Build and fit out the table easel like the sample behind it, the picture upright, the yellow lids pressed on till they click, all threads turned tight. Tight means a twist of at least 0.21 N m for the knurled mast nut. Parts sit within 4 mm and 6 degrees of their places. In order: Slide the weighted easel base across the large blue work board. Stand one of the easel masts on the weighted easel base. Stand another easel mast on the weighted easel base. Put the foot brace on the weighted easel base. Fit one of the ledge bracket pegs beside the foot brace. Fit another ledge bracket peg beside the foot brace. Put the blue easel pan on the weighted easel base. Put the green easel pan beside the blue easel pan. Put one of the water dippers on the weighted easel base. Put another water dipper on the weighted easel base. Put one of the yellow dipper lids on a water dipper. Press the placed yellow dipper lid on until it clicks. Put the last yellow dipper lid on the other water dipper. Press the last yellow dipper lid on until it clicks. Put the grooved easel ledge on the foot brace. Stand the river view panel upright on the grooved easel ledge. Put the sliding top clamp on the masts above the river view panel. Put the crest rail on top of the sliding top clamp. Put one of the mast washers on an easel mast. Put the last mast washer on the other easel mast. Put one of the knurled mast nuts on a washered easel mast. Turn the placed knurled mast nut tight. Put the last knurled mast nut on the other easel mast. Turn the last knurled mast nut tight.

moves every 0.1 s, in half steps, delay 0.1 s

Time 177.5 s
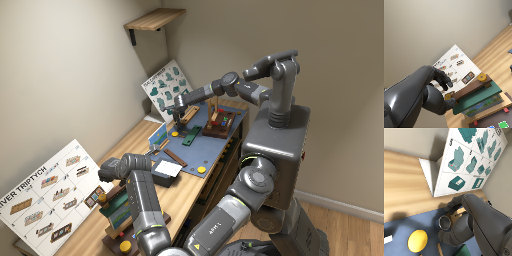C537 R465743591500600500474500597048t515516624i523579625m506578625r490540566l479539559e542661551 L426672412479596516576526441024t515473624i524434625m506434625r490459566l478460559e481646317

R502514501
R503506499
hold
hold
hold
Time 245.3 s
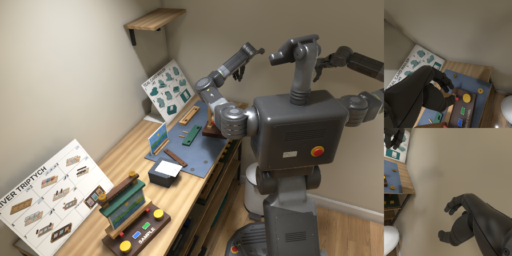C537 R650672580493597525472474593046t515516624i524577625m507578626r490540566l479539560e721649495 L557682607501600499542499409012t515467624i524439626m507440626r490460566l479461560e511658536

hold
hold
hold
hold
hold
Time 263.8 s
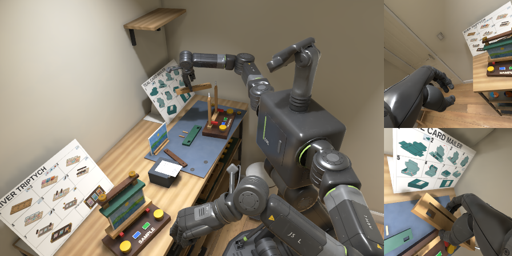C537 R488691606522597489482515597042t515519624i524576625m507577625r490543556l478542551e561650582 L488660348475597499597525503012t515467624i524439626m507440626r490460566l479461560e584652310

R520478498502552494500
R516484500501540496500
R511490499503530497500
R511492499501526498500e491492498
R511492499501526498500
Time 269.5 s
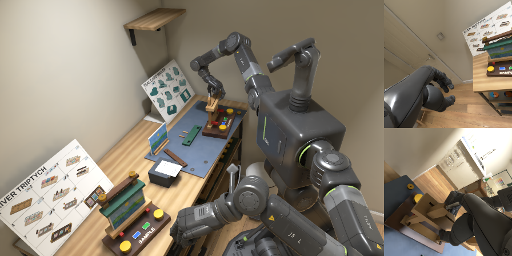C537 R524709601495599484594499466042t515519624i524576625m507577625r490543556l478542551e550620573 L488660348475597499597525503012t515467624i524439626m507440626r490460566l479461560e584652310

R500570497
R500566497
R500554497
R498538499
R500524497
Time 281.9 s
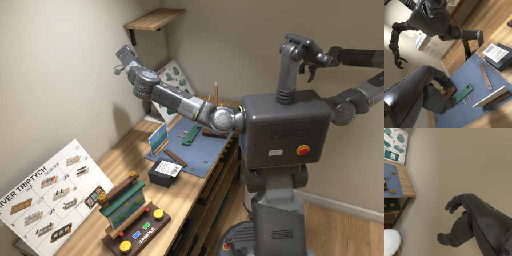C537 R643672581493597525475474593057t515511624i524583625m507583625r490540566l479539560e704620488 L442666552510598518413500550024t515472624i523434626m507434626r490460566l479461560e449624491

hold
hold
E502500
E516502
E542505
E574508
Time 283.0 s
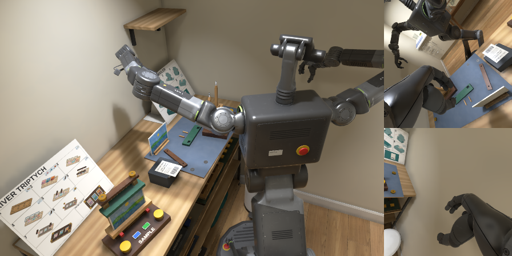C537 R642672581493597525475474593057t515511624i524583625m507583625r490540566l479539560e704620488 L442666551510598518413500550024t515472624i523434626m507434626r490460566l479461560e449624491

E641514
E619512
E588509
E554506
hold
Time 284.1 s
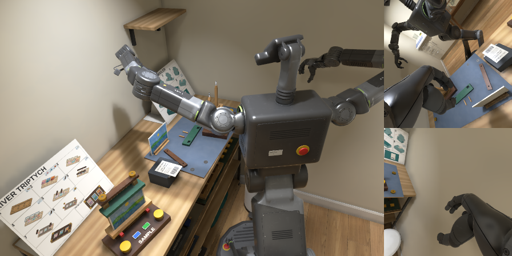C537 R642672581493597525475474593057t515511624i524583625m507583625r490540566l479539560e704620488 L442666551510598518413500550024t515472624i523434626m507434626r490460566l479461560e449624491

L499562508e485542500
L497598510e479566502
L494616511500498500500e480578498
L493628502e482574496
L494630494e486566491
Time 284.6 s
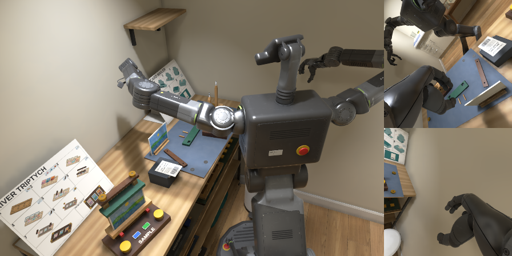C537 R642672581493597525475474593057t515511624i524583625m507583625r490540566l479539560e704620488 L441686553510598518413500549024t515472624i523434626m507434626r490460566l479461560e446635491

L495618484e488556484
L495602477503498499500e490538486
L498580480e493526489
L499560489
L501534496
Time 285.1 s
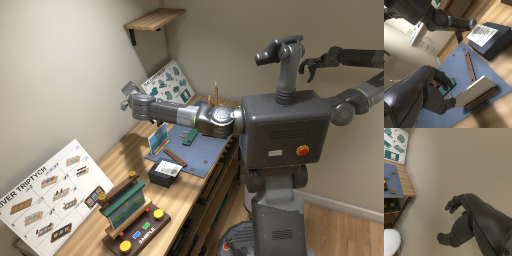C537 R642672581493597525475474593057t515511624i524583625m507583625r490540566l479539560e704620488 L440713550510598518412500548024t515472624i523434626m507434626r490460566l479461560e443648489

hold
hold
hold
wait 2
L500512500
L499526502
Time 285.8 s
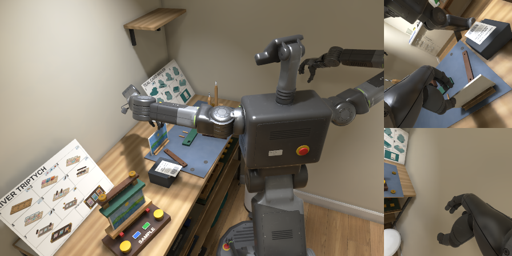C537 R642672581493597525475474593057t515511624i524583625m507583625r490540566l479539560e704620488 L440716549510598519412500548024t515472624i523434626m507434626r490460566l479461560e443649489

L499534502
L499530502
L500526500
L503520499
L503512499
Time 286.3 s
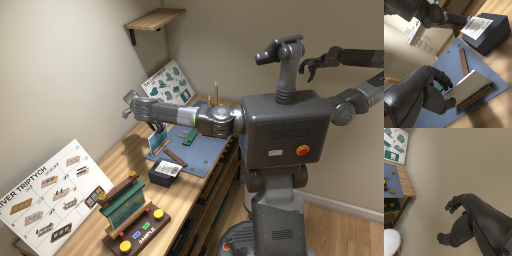C537 R642672581493597525475474593057t515511624i524583625m507583625r490540566l479539560e704620488 L439724550510598518412500548024t515472624i523434626m507434626r490460566l479461560e444652491

L503508499
hold
hold
hold
Lt500495500i500507499m500506499
hold
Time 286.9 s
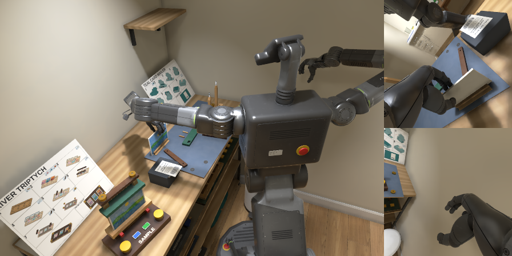C537 R642672581493597525475474593057t515511624i524583625m507583625r490540566l479539560e704620488 L439726550510598518412500548023t515472624i523434626m507434626r490460566l479461560e444653492

Lt500495500m500505500
Lt500496500i500504500m500504500
Lt500496500i500503500m500504500
Lt500496500i500504500m500505500
Lt500496500i500504500m500505500
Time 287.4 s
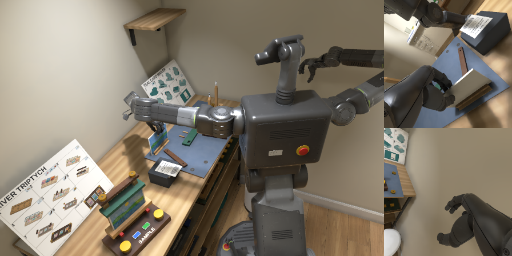C537 R642672581493597525475474593057t515511624i524583625m507583625r490540566l479539560e704620488 L439726550510598519412500548007t515465624i523443625m507442625r490460566l479461560e444653492

Lt500496500i500504500m500505500
Lt500496500i500504500m500505500
Lt500496498i500501499m499501499
Lt501491496i499503498m499503497r500500498l500500498
Lt501486494i499505497m499505496r500500497l501500497
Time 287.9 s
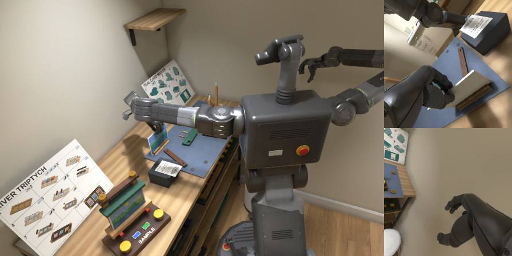C537 R642672581493597525475474593057t515511624i524583625m507583625r490540566l479539560e704620488 L439726550510598519412500548001t515463624i524446625m506446625r490460566l479461560e444653492

Lr500500497
Lt501488496r500500497l501499497
Li498506498r500500497
Lr500500497l500500498
Lr500500497l500500498
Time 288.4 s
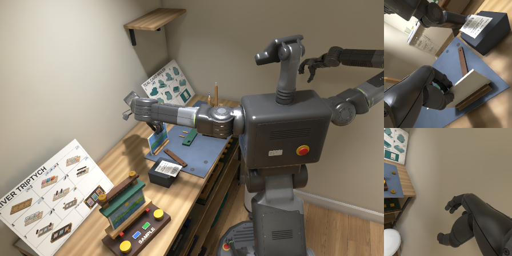C537 R642672581493597525475474593057t515511624i524583625m507583625r490540566l479539560e704620488 L439726550510598518412500548000t515461624i524446625m506447624r490460561l479460555e444653492

L500492500
L503470499r500499497l500499498
L509442497
L536420486498500499500
L566414477r499499499l500499498
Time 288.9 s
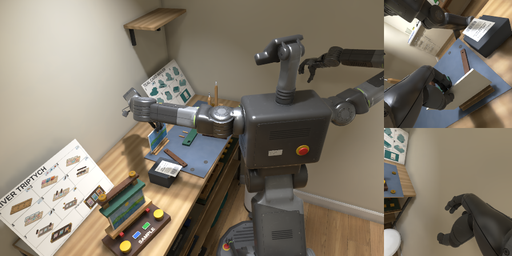C537 R642672581493597525475474593057t515511624i524583625m507583625r490540566l479539560e704620488 L441719550510598519412500548000t515461624i523446625m506447624r490459557l479459552e444651490

L594428467497500497500
L613446462495500494500
L624462466m500505498r500498499
L627470477496500499500
L631470497497498501500
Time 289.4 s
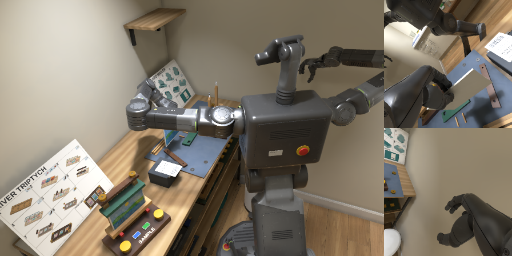C537 R642672581493597525475474593057t515511624i524583625m507583625r490540566l479539560e704620488 L466704542512598516413503548000t515461624i523446625m506446625r490458556l478458551e440649475

L631470516499498504500e508480534
L629470537500498506500
L622470551501498509500
L619470563503498511500
L614470570503498511500e546454605
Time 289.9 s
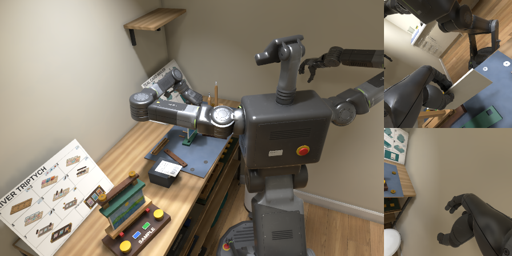C537 R643672581493597525475474593057t515511624i524583625m507583625r490540566l479539560e704620488 L497697548505599516412497547000t515461624i523446625m507446625r490457556l478458551e442645485

L611470575502498513500e560450609
L609470581504498514500e576448612
L606474584505498516500
L601474585507498517500
L600476588507496519500
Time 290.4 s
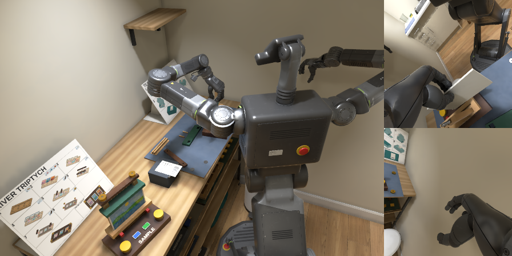C537 R643672581493597525475474593057t515511624i524583625m507583625r490540566l479539560e704620488 L524690568492598518412484545000t515461624i523446625m507446625r490457556l478458551e458633511

L595480591508496521500e621466589
L572500590512492527500e617472573
L543520583517490533500e605482554
L499548556516488530500e561500532
L468564530516490524500e519508512
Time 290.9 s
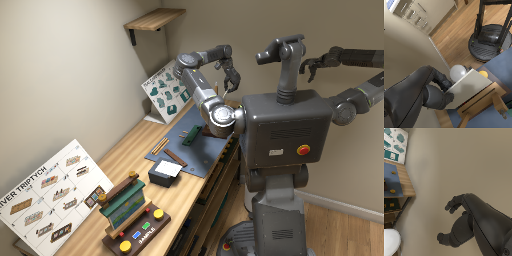C537 R643672581493597525475474593057t515511624i524583625m507583625r490540566l479539560e704620488 L541690590469592525416461538000t515461624i523446625m507446625r490457556l478458551e486626531

L459566510510494514500
L474556502506498506500
L490532499
L499512497
hold
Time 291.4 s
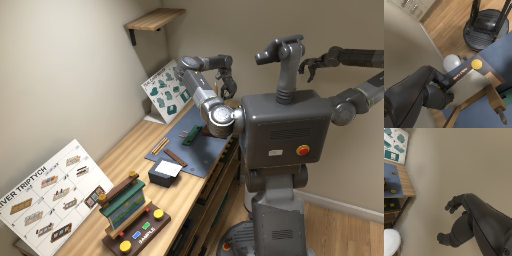C537 R643672581493597525475474593057t515511624i524583625m507583625r490540566l479539560e704620488 L535703593460587529418452532000t515461624i523446625m507446625r490457556l478458551e488630534

hold
hold
hold
hold
L494496498
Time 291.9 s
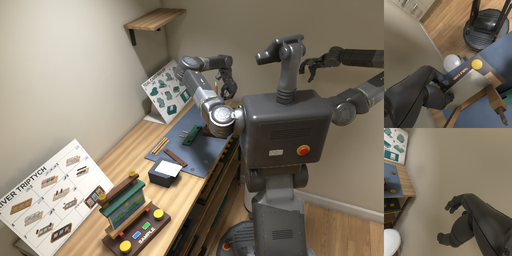C537 R643672581493597525475474593057t515511624i524583625m507583625r490540566l479539560e704620488 L536703593460587529418452532000t515461624i523446625m507446625r490457556l478458551e488630534

hold
hold
hold
L501504496497498501500
L504508495
L508510496
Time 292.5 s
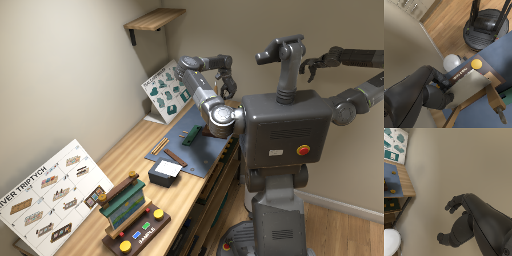C537 R643672581493597525475474593057t515511624i524583625m507583625r490540566l479539560e704620488 L535703593460587528418452532000t515461624i523446625m507446625r490457556l478458551e488630534

L508508496
L508506494
L506504494
L504502495
L501500496499500497500
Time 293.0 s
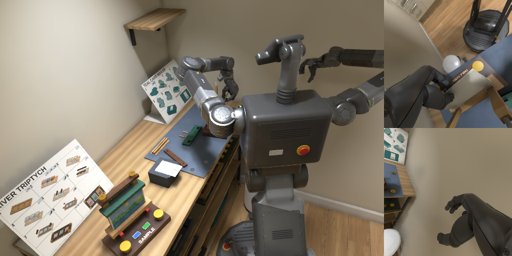C537 R643672581493597525475474593057t515511624i524583625m507583625r490540566l479539560e704620488 L538706592459587527418452532000t515461624i523446625m507446625r490457556l478458551e489631535

L487494502494500486500
L468486509489498469500
L451484514486498458500e447540483
L446486517485498455500e455542484
L452492518485498460500t500489496i499507497
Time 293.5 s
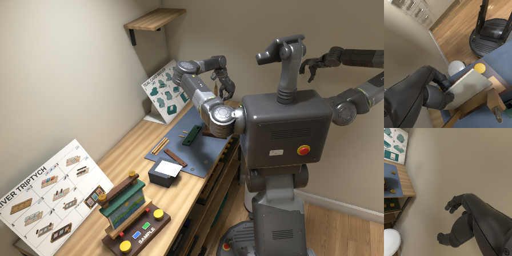C537 R643672581493597525475474593057t515511624i524583625m507583625r490540566l479539560e704620488 L534704593475594521411469534000t515461624i523446625m507447625r490457556l478458551e483636533

L461496517488498465500
L472500514491500474500
L480502510495500484500
L491502501501500490500
L494504492506500495500
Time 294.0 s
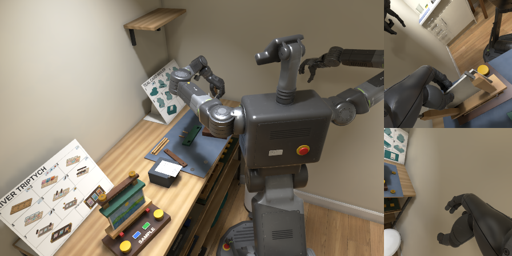C537 R643672581493597525475474593057t515511624i524583625m507583625r490540566l479539560e704620488 L526704598502599512406497534000t515461624i524447625m507447625r490457556l478458551e479646532

L494508486509500497500
L494508486509500497500
L495508488507500498500
L496506492
hold
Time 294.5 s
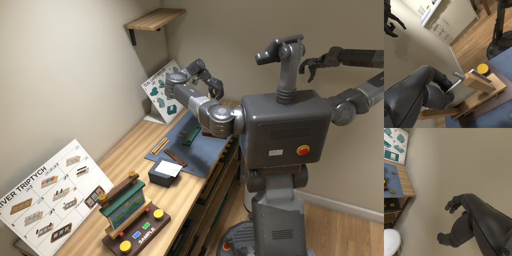C537 R643672581493597525475474593057t515511624i524583625m507583625r490540566l479539560e704620488 L525706596505598518406499534000t515461624i524447625m507447625r490457556l478458551e473647529

hold
hold
L499498497
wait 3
L501500498
hold
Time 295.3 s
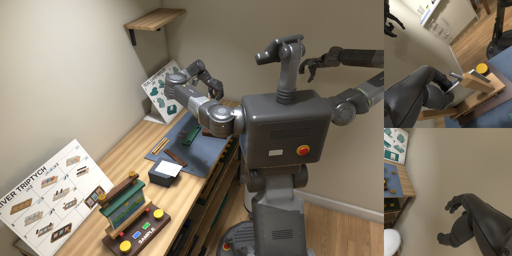C537 R643672581493597525475474593057t515511624i524583625m507583625r490540566l479539560e704620488 L525707596505598518406498534000t515461624i524447625m507447625r490457556l478458551e473647528

hold
L501498498
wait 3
Lt501494499i499503499m500503499
Lt501500500i500501500m500501500
Lt500501500i500499500m500499500
Lt500501500i500498500m500498500
Lt500501500i500497500m500497500
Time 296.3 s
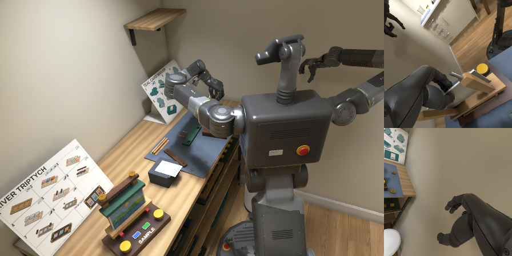C537 R643672581493597525475474593057t515511624i524583625m507583625r490540566l479539560e704620488 L525707596505598518406498534002t515463624i524446625m507446625r490457556l478458551e473647529

Lt500502500i500497500m500497500
Lt500508500i500492500m500491500r500502503l500501503
Li500492500r500503504
Lm500494500r500502506l501502506
Ll500501503
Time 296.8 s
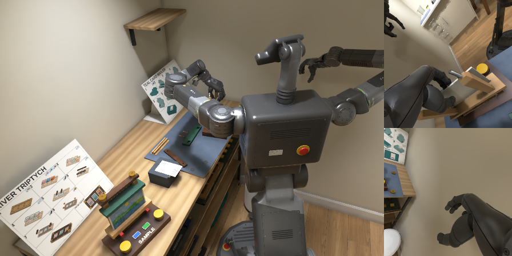C537 R643672581493597525475474593057t515511624i524583625m507583625r490540566l479539560e704620488 L525707596505598518406498534019t515470624i524437625m507436625r490459559l478459553e473647529

Lm500499500
Li500499500r500500502l500500502
Lr500500502
Lr500500502
Lr500500502l501500502
Lr500500502
hold
L497494497t500504500i500497500m500496500
L492470498t500509500i500491500m500491500
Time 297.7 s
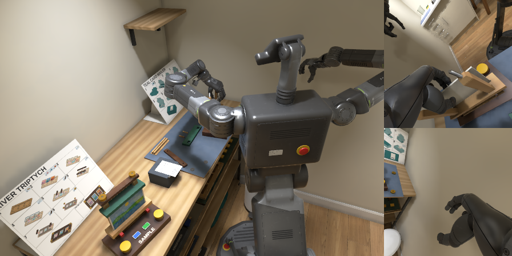C537 R643672581493597525475474593057t515511624i524583625m507583625r490540566l479539560e704620488 L525707596505598518406498534021t515471624i524435625m507435625r490460566l479460559e473647529

L482442498t500514500i500486500m500486500e499468497
L454420500498504499500t500515500i500486500m500486500
L423414499496506499500
L398420497494506500500
L385438493492506499500e500482500
